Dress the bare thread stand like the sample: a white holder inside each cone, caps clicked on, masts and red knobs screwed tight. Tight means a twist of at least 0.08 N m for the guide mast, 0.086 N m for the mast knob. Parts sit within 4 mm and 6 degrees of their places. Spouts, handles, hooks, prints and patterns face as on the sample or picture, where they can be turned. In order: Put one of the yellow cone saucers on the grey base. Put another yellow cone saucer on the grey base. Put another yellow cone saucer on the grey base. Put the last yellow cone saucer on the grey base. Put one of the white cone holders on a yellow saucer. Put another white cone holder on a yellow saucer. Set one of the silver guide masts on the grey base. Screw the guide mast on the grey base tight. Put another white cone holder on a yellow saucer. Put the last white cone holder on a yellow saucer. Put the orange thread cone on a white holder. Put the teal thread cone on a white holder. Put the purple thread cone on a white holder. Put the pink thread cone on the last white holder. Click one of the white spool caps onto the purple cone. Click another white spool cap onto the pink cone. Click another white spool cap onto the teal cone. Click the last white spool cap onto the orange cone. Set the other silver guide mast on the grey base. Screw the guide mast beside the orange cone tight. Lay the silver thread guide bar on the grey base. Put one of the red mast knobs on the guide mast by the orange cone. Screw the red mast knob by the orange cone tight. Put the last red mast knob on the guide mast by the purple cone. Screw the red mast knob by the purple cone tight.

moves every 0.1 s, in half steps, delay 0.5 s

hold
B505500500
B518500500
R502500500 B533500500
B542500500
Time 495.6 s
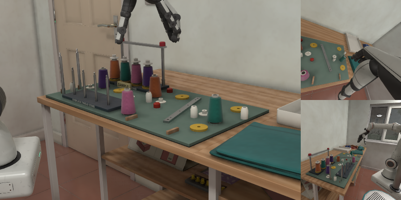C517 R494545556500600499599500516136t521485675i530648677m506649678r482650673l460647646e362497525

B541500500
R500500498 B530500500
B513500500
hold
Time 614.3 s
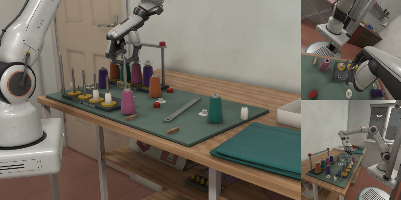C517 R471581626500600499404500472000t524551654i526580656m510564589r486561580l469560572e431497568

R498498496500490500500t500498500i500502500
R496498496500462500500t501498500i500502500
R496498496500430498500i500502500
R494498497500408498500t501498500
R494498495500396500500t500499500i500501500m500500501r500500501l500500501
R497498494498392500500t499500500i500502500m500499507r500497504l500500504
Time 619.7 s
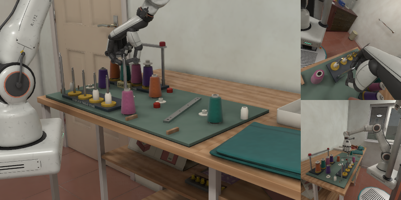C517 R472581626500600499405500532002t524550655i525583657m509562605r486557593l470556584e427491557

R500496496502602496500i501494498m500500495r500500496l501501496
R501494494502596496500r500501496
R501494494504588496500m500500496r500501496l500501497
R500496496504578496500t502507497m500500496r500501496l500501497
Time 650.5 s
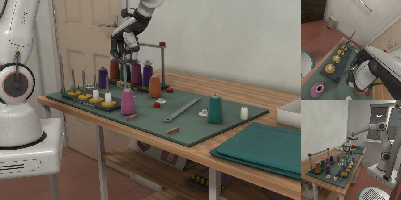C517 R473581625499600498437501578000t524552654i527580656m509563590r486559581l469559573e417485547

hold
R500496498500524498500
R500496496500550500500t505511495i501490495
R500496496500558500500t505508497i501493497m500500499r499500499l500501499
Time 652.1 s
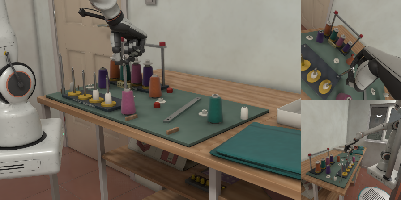C517 R473581624499600500560501580000t523552654i526580656m509564589r485561579l469560572e389481525

R498500498498544500500
R496500498498556500500t502504499
R498500498498564498500
R498500498496572500500
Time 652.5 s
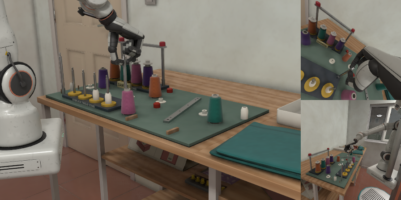C517 R473580624500600500580500560000t525551654i526580656m509564589r485561579l469560572e389481523

R496500498496586500500
R496500500496596500500
R496500500496604500500
R496502502498610502500
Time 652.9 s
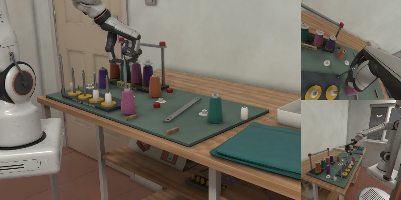C517 R472580624499600501596500529000t525551654i526581657m509564589r485561579l469560572e391481525

R496502504498610502500
R496502502496612504500
R498502504498610504500
R500502504498610504500
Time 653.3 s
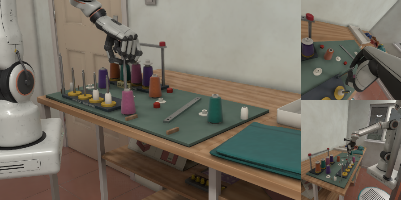C517 R472580623500600501595500468000t525551655i526580657m509564589r485561579l469560572e399481539

R500502504498610504500
R502502504500612504500
R504502502502610502500
R504502500502608502500
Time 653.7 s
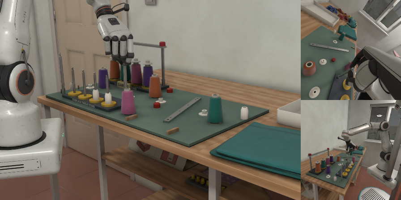C517 R470580624501600501541500409000t524551655i526580656m509564589r485561579l469560572e409487561

R504500500502602502500
R506500499502594502500
R504498496504566502500
R500498496504528502500
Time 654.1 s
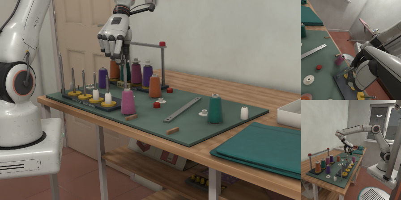C517 R470580625501600499461500408000t525551655i526580656m509564589r485561579l469560572e422496573

hold
hold
Ri500498498
Rt501502499i500499499
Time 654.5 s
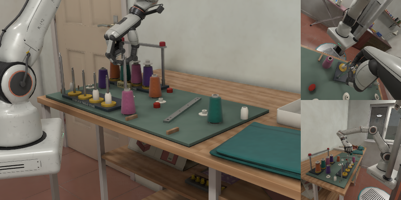C517 R471581626501600498408500461000t524551655i526579656m509564589r485561579l469560572e430498570

R501500494502496500500t500499500i500500501
R499500494502486500500i500501500
R497498494500456500500t500498500i500502500
R496498496500426500500t501498500i500502499
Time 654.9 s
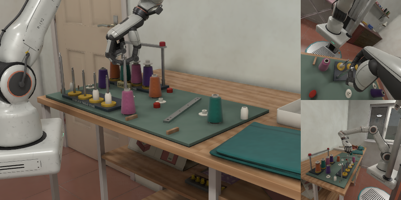C517 R471581626500600499404500473000t524551655i526580656m509564589r485561579l469560572e430497568

R494498497498408500500t501497500i500502500
R494500495498398500500t500498500
R495500493498394500500t499500500i500502500m500498507r500499502l500499502
R497498492498392498500t500501499m500497510r500497509l501497507
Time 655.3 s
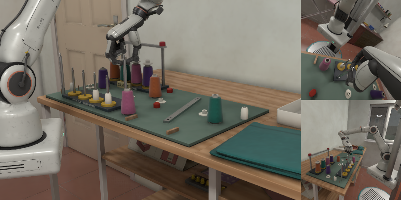C517 R471581626500600500405500468002t524550655i526581657m509564589r485561579l469560572e430497568

R499496494498392498500m500498511r501498506l501495507
R501496494496390498500t500501500m500500508r501498509l500499505
R501496494498390498500m500500503r500499507l500500504
R501498494500390498500i499500500m500500503r500499506l501501504
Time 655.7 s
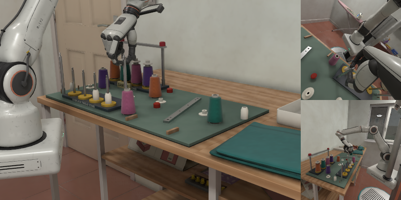C517 R471581625500600501443501418006t524547655i526583656m509564589r485561579l469560572e425497573

R503496494500390498500m500501503
R502496496500390498500r500500501l501500502
R502498496500392498500
R502498496502398498500l500499501
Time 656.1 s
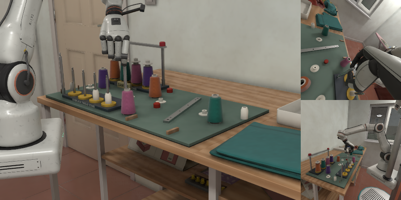C517 R471581624499600500521500402004t524548654i526585656m509561602r486558587l469556579e413490566

R504496498502406498500
R504496498502418498500l501499501
R502498500504426500500l501500501
R502498498504436500500
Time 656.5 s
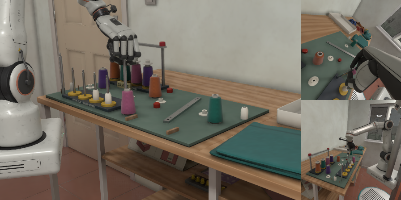C517 R472580623499600499586500449004t524548655i525585656m509562605r486557593l470557583e402482547

R502496498504450498500
R502496498504460498500
R502498498502462500500
R502498500502462500500
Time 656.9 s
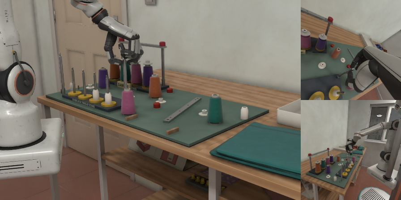C517 R472581623500600498599501517004t524548655i525585656m509562605r486557593l470555584e394481529

R502498500502462500500
R502498498502462500500
R502498500502462500500
R502498500502462500500
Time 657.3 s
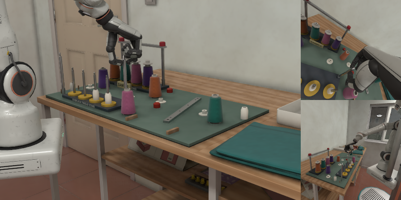C517 R473581624500600499584501555004t524548655i525585656m509562605r486557593l470556585e389481524

R502498500502464502500
R500498500502464502500
R500498500502460502500
R500500500500454502500
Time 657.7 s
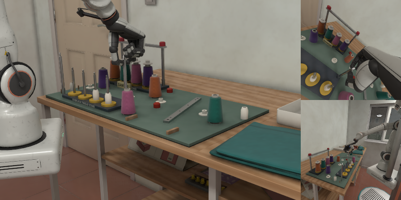C517 R473581624501600498565501576004t524548655i525585656m509562605r486557593l470556585e389481525

R502500502500448502500
R500500502502444502500
R500500500502438502500
R498500500500428502500
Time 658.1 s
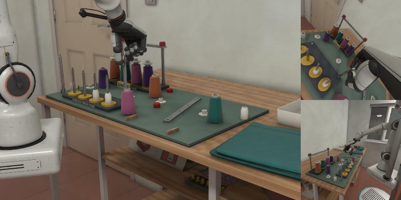C517 R473580624501600499541501591004t524548655i525585656m509562605r486557593l470556585e391481528

R498500502498418502500
R498500502498408504500
R496500502498402504500
R496502500498408504500
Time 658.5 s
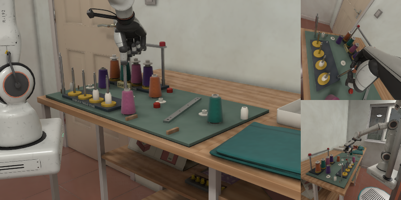C517 R473581625501600499504501600004t524548655i525585656m509562605r486557593l470556585e398481534

R496500500496422504500
R496500500496440504500
R496500498496454504500
R496500496496468502500
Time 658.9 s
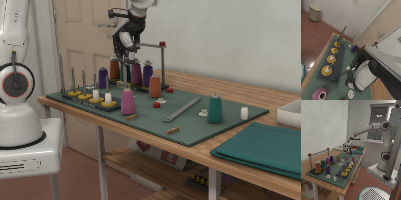C517 R473580626502600500446501584004t524548655i525585656m509562605r486557593l470556585e413484544

R498500498498484502500
R498500498498494500500
hold
hold
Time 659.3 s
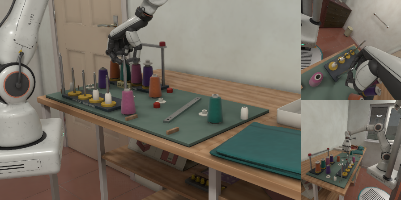C517 R472580626501600501408501539004t524548655i525585656m509562605r486557593l470556585e425490556

R498498498
hold
hold
Rt500503500i500497500
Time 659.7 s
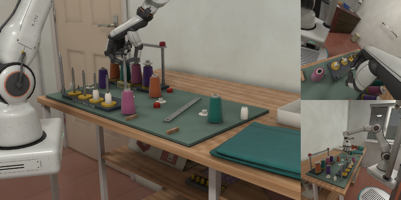C517 R472581626500600500403500524004t524548655i525585656m509562605r486557593l470556585e428492559

Rt500505500i500495501
Rt501500500
Ri501495500
Rt500499499i501494499
Rt500504498i501496498l500500499
Rt501511496i501493495m500500496r500500497l500500497
